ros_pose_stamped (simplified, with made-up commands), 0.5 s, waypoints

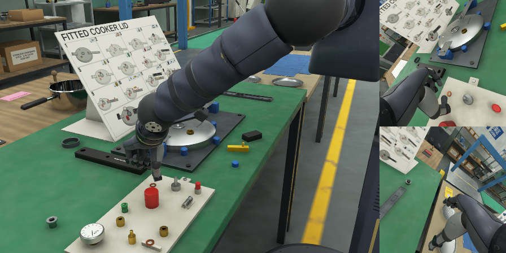R 417 -437 254, 0 0 -100, 100 0 0, 96, tips 15 -12 123, 21 106 124, 4 106 125, -13 107 122, -28 104 102. L 337 492 37, 0 0 -100, -87 50 0, 14, tips 17 -26 106, 17 -68 108, 6 -44 75, -10 -40 66, -22 -39 59. Camera -138 1005 457, 53 -75 -39, -82 -58 -1
right_pose: {position: {x: 0.4171, y: -0.4367, z: 0.2535}, orientation: {x: -0.707, y: -0.707, z: 0.000, w: 0.000}}
right_gripper: {position: 0.0960}
right_thumb: {thumb_x: 0.0149, thumb_y: -0.0120, thumb_z: 0.1231}
right_index: {index_x: 0.0211, index_y: 0.1056, index_z: 0.1242}
right_middle: {middle_x: 0.0039, middle_y: 0.1063, middle_z: 0.1253}
right_ring: {ring_x: -0.0125, ring_y: 0.1067, ring_z: 0.1216}
right_little: {little_x: -0.0282, little_y: 0.1044, little_z: 0.1022}
left_pose: {position: {x: 0.3368, y: 0.4916, z: 0.0374}, orientation: {x: 0.501, y: -0.865, z: 0.001, w: 0.001}}
left_gripper: {position: 0.0144}
left_thumb: {thumb_x: 0.0171, thumb_y: -0.0262, thumb_z: 0.1063}
left_index: {index_x: 0.0175, index_y: -0.0676, index_z: 0.1075}
left_middle: {middle_x: 0.0061, middle_y: -0.0436, middle_z: 0.0746}
left_ring: {ring_x: -0.0097, ring_y: -0.0401, ring_z: 0.0659}
left_little: {little_x: -0.0216, little_y: -0.0389, little_z: 0.0594}

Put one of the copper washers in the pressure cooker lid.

right_pose: {position: {x: 0.4173, y: -0.4364, z: 0.2535}, orientation: {x: -0.707, y: -0.707, z: 0.000, w: 0.000}}
left_pose: {position: {x: 0.3356, y: 0.4920, z: 0.0019}, orientation: {x: 0.501, y: -0.865, z: 0.001, w: 0.001}}
left_gripper: {position: 0.0140}
left_thumb: {thumb_x: 0.0170, thumb_y: -0.0267, thumb_z: 0.1064}
left_index: {index_x: 0.0172, index_y: -0.0681, index_z: 0.1077}
left_middle: {middle_x: 0.0061, middle_y: -0.0436, middle_z: 0.0748}
left_ring: {ring_x: -0.0098, ring_y: -0.0402, ring_z: 0.0657}
left_little: {little_x: -0.0214, little_y: -0.0389, little_z: 0.0593}
